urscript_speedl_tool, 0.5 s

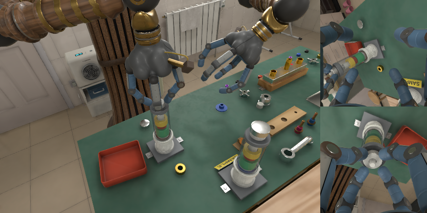R -43 363 433, 1 100 0, -100 1 -8, 33, tips 0 -27 177, 26 0 177, 0 26 177, -26 0 177. L 147 393 576, -67 74 2, 54 48 70, 100, tips 0 60 179, 60 0 179, 0 -59 179, -59 0 179. Base. Camera 601, -7 67 74, 100 10 0

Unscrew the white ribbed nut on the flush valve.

speedl(in_tool([-0.001, -0.001, 0.014, 0.00, 0.00, 0.02]), a=5) # right
rq_move(209) # right
set_thumb([0.000, 0.002, 0.003]) # right
set_index([0.002, 0.000, 0.004]) # right
set_middle([0.002, 0.003, 0.003]) # right
set_ring([-0.003, 0.000, 0.004]) # right
speedl(in_tool([0.000, 0.000, 0.000, 0.00, 0.00, 0.00]), a=5) # left
rq_move(124) # left
set_thumb([0.000, 0.000, 0.000]) # left
set_index([0.000, 0.000, 0.000]) # left
set_middle([0.000, 0.000, 0.000]) # left
set_ring([0.000, 0.000, 0.000]) # left
set_base([0.000, 0.000, 0.000])
